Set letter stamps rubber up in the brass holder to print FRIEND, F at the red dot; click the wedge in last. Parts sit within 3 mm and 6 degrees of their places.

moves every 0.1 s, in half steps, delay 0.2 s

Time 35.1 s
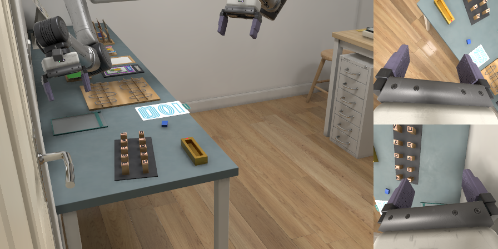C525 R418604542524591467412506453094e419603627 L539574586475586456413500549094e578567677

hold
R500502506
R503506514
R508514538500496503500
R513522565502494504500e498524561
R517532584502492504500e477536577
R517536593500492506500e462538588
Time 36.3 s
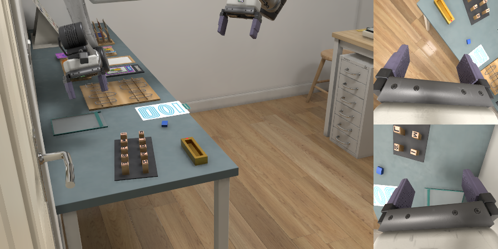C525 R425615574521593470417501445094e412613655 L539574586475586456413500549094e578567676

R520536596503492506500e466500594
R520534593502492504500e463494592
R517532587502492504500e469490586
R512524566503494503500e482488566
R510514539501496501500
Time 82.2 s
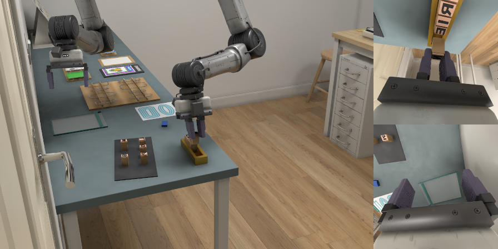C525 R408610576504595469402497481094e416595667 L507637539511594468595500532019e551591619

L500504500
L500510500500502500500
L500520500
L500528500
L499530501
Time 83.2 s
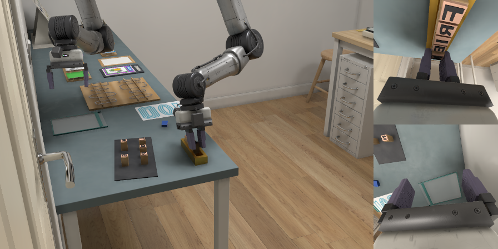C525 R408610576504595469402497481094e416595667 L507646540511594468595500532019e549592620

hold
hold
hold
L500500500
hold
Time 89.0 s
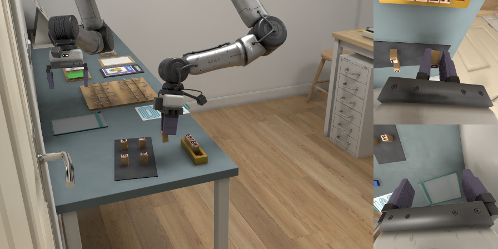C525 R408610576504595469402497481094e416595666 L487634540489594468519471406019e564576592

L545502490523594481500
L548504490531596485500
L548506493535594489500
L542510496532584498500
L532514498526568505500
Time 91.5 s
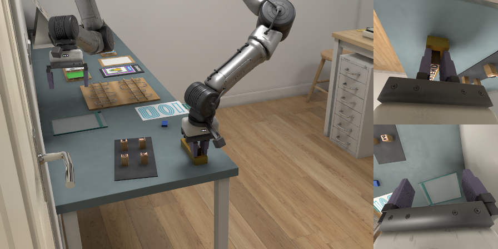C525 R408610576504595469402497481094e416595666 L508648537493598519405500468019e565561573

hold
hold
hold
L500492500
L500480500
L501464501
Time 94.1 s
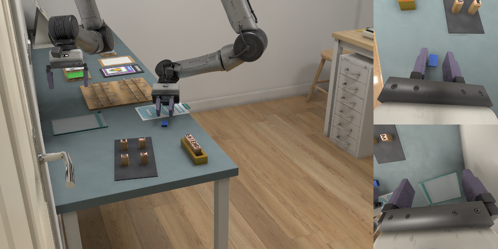C525 R408610576504595469402497481094e416595666 L480644600495550414400499505032e554589617

L501506499
L501510499
L501518499
L500526500
L500522500
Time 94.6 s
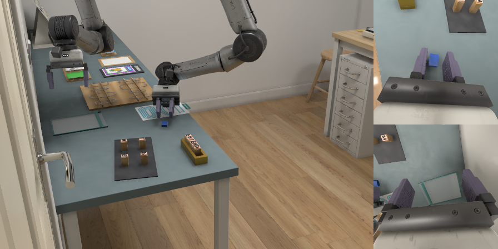C525 R408610576504595469402497481094e416595666 L480645600496550413400500505032e553590617

L500512500500500500481
L500506500
L500504500
hold
hold
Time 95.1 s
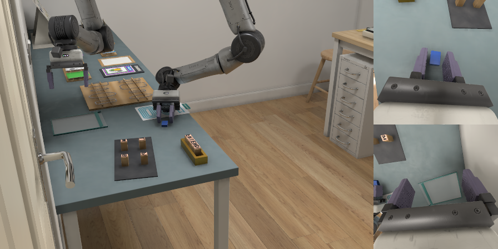C525 R408610576504595469402497481094e416595666 L480650600496550413400500505032e552590618

L500500500
hold
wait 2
L500490500
L500474500e507496490
L501452499
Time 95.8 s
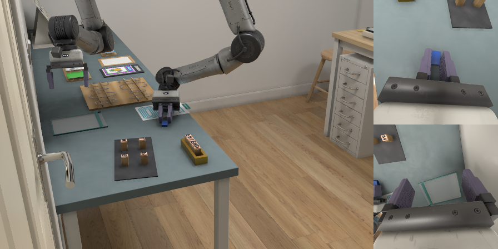C525 R408610576504595469402497481094e416595666 L480650600496550413400500505019e552590618

L503436494503498500500
L508442480511498502500
L514460464521498506500
L524484445533498509500
L530500433543496510500
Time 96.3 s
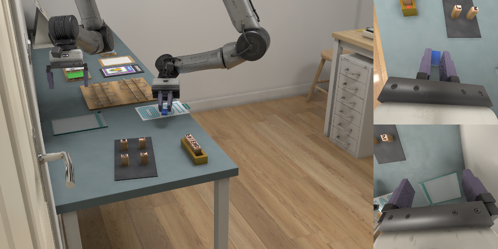C525 R408610576504595469402497481094e416595666 L480637598496554416400499504019e557588614

L533506427547494511500
L532506425550494511500e543444436
L532506428550494511500
L533504430550494508500
L533504432551492507500
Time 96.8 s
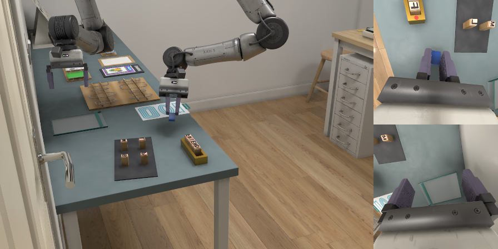C525 R408610576504595469402497481094e416595667 L487636582493579439401490498019e570575601

L532502431551492507500
L533502430550492506500
L533502432550490506500
L532500431550490506500
L532500431551492504500
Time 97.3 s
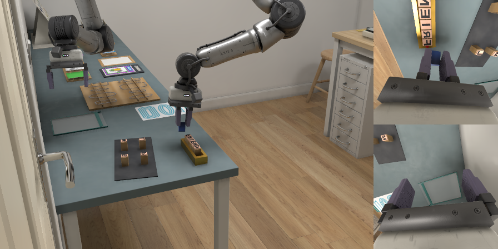C525 R408610576504595469402497481094e416595667 L497637560489598485402487485019e576561585

L532500431551492501500
L529502434548492501500
L526504440544492503500
L522508450538494500500
L515508470523496499500
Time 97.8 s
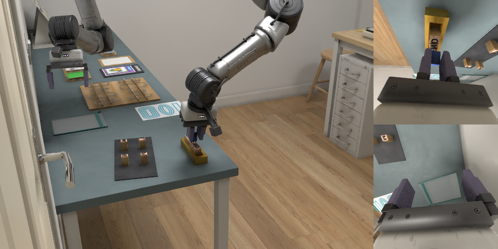C525 R408610576503595469402497481094e416595667 L506638541486594530404495472019e569556572

L505504489508498500500
L504502498503500500500
hold
hold
hold
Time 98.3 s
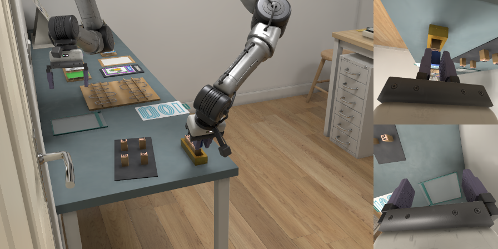C525 R408610576504595469402497481094e416595667 L509639533484586548405500468019e560558567

hold
hold
L500506500501500499500
L500510500
L500518500
L501526501
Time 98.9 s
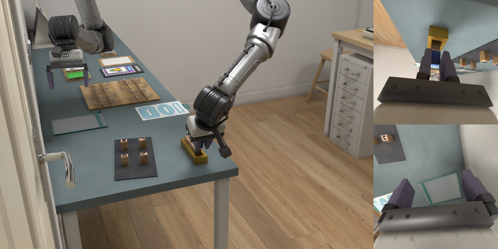C525 R408610576504595469402497481094e416595667 L509640533484586548405500468019e560558567

L501530501
L500528500
L499520499
L501516501
L501508501
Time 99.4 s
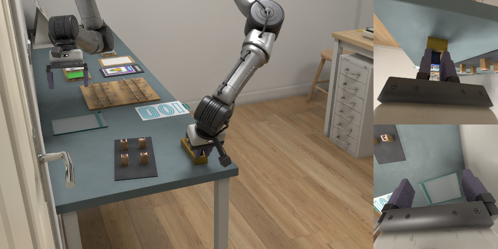C525 R408610576504595469402497481094e416595667 L509646533484586548405500468019e556561567

L500504500500500500510
L500502500500500500509
hold
hold
hold
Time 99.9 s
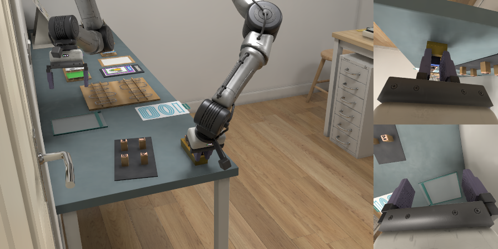C525 R408610576504595469402497481094e416595667 L509648533484586548405500468019e554562567

hold
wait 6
L499496501
L499492501496500499500
L500490500481500494500
L501488501467500488480
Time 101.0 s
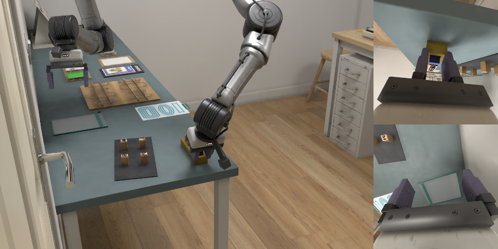C525 R408610576504595469402497481094e416595667 L509648533484586548405500468028e555562567

L501490501457500484500
L500494500453500483500
L499496499456500486500
L499496499464500488500
L500498500479500494500
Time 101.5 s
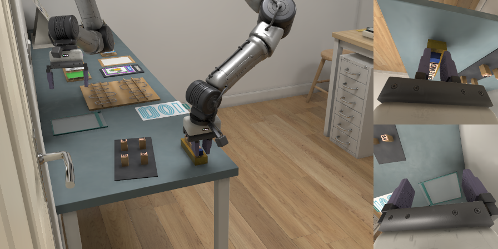C525 R408610576504595469402497481094e416595667 L509645533496599514405501468017e565558571

L501502499491500497500
L501508499
L500514500
L500516500
L501522501
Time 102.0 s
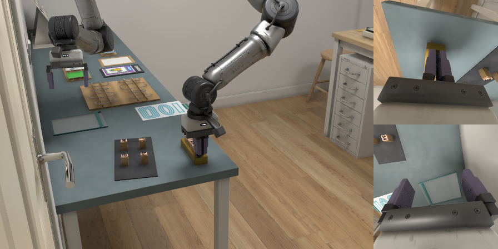C525 R408610576504595469402497481094e416595667 L509645533500600500405500468006e567558573

L501528501
L500534503
L501534501
L501536501
hold
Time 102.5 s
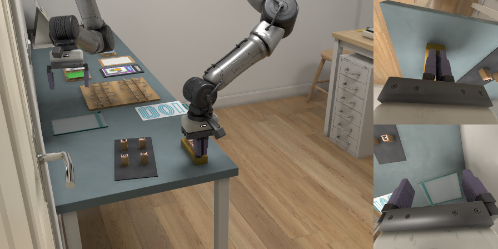C525 R409610576504595469402498481094e416595667 L509646533500600501405500468006e567558573

hold
L500530503
L500520503
L501492501
L500462503496498499540
L500430506489498500540
L503418511483500501540
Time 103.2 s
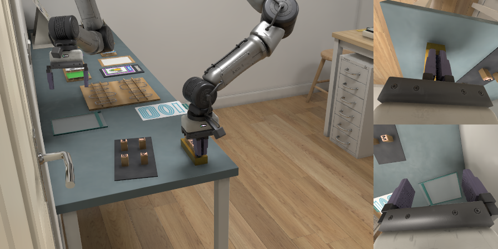C525 R408610576504595469402497481094e416595667 L509646533500600502405500468006e567558573

L503420520475500501540
L501426525470500502540
L501444528469500501540
L501464525469500501532
L501484520479500502500
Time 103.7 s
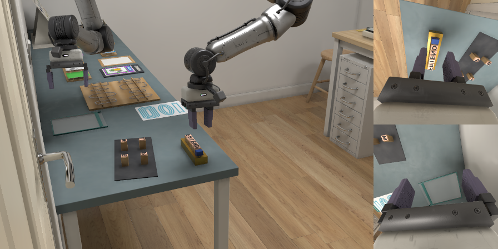C525 R408610576504595469402497481094e416595666 L509625537499598483406493468038e579549577

L500496511487500502500
hold
hold
L500500500
hold
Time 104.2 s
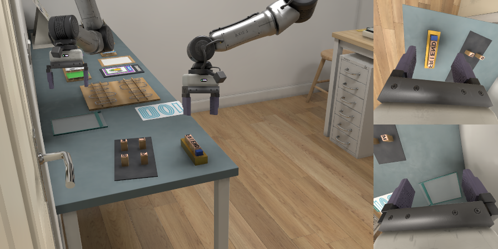C525 R408610576504595469402497481094e416595667 L510620542498594466406487469070e583549582

hold
hold
hold
hold
hold
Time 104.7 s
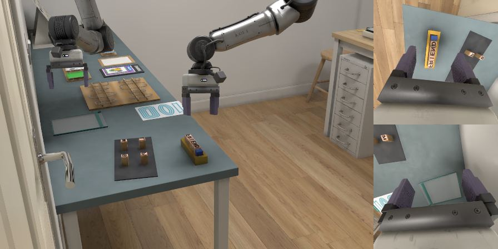C525 R408610576504595469402497481094e416595667 L510620542498594466406487469070e583548582

hold
hold
hold
hold
hold
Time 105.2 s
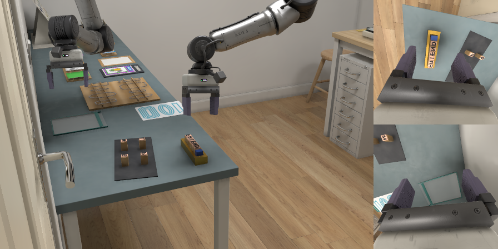C525 R408610576504595469402497481094e416595667 L510620542498594466406487469070e583548582

done
